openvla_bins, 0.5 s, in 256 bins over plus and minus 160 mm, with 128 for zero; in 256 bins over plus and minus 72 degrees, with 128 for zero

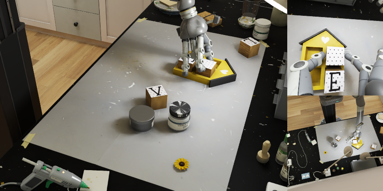R 229 -123 1340, 36 90 23, -48 40 -78, 60, tips 0 -43 176, 30 125 157, 0 41 178, -30 121 160. Base. Camera 782, 2 -79 -61

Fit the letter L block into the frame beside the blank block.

139 93 113 128 123 124 117 128 126 128 128 128 128 128 130 128 128 129 127 128 128 128
